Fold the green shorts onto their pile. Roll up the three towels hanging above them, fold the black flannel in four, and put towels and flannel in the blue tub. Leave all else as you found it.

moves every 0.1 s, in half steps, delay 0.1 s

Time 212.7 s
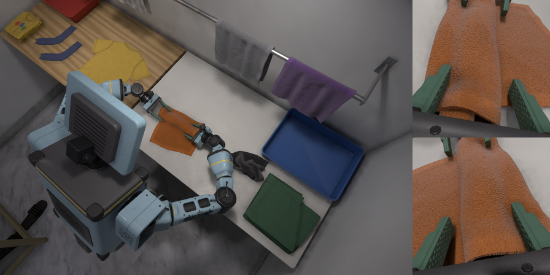C570 R462815369429545554560500580071e506769266 L425815391571545446440500420071e317763400

hold
hold
R502504499498500501495 L500504500498500501495
R502508499e501496502 L500506500
R500508500499500498495 L500506500501500502495
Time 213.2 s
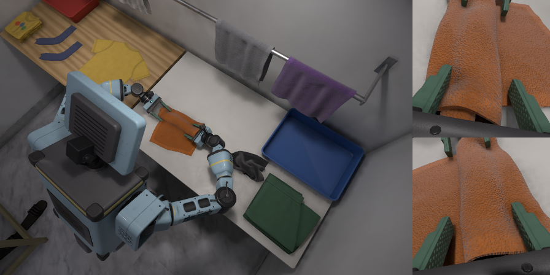C570 R462816369428545553560500580066e506769267 L425815391571545446440500420066e317764400

L500504500
R500504500498500501497 L500504500498500501496
hold
hold
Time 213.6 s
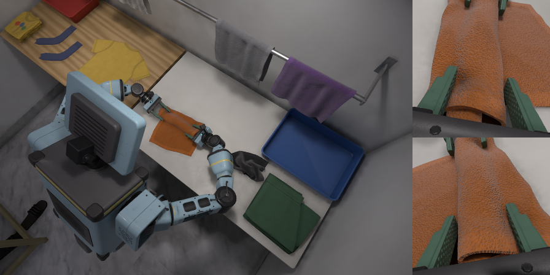C570 R462816369429545554560500580058e506769267 L426816391572545446440500420057e317764399

hold
R500504500497500500495 L500504500501500502495
hold
R500504500497500500496 L500504500498500501497
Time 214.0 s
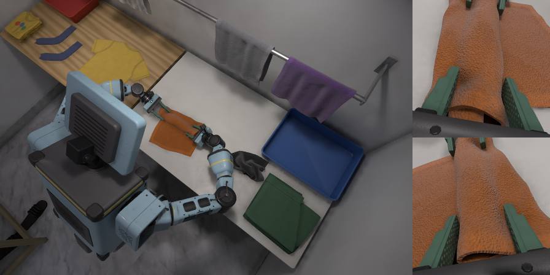C570 R462816369429545554560500580053e506769267 L426816391572545447440500420052e317764400

hold
hold
hold
R500504500500500500495 L499504498501500502495
L500504500
